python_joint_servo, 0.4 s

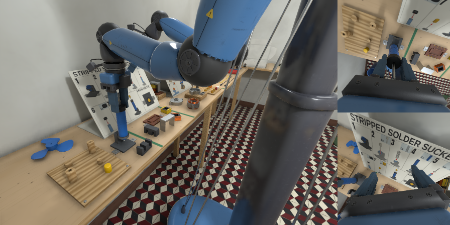R joints 25 -16 131 12 -82 150, 423 -327 269, 58 -4 -82, 8 -99 11, 94. L joints -41 15 87 0 -102 -164, 419 -78 173, 0 0 -100, -41 -91 0, 38. Torso joints 845. Base. Camera 234 444 413, 2 -90 -44, -100 -3 2
right.servo_j([0.441, -0.284, 2.292, 0.210, -1.428, 2.622])
right.gripper.move(0.094)
left.servo_j([-0.712, 0.263, 1.512, 0.002, -1.777, -2.855])
left.gripper.move(0.038)
torso.move(0.845)
base.move(0.000, 0.000, 0.000)

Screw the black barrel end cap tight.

left.servo_j([-0.711, 0.265, 1.508, 0.002, -1.776, -2.922])
left.gripper.move(0.060)
